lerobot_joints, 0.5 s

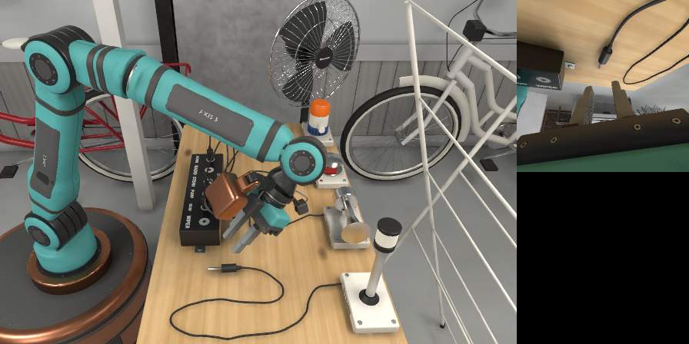R joints 13 18 89 -26 104 124, 677 -245 86, -57 -31 -76, 63 -76 -16, 28. Camera 802 -805 688, -11 80 -60, 99 14 1
{"j1.pos": 13.4, "j2.pos": 17.5, "j3.pos": 89.0, "j4.pos": -26.3, "j5.pos": 104.1, "j6.pos": 124.4, "grip.pos": 26}

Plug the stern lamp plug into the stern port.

{"j1.pos": 15.7, "j2.pos": 19.6, "j3.pos": 87.4, "j4.pos": -19.8, "j5.pos": 105.2, "j6.pos": 148.6, "grip.pos": 26}
